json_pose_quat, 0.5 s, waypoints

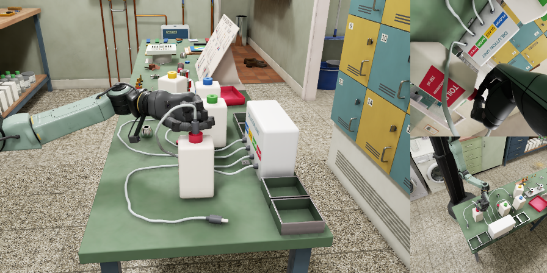R 598 -258 175, -6 -99 9, 100 -6 -3, 4, tips 22 39 129, 25 70 131, 8 55 76, -14 52 67. Camera 293 -928 516, 39 81 -45, 90 -44 0
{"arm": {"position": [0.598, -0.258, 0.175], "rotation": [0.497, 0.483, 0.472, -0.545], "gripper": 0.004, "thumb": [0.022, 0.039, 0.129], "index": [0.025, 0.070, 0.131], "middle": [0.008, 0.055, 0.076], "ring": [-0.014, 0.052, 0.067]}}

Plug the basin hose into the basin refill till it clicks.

{"arm": {"position": [0.599, -0.239, 0.177], "rotation": [0.496, 0.486, 0.471, -0.545], "gripper": 0.012, "thumb": [0.022, 0.033, 0.129], "index": [0.023, 0.078, 0.131], "middle": [0.008, 0.053, 0.083], "ring": [-0.014, 0.049, 0.073]}}
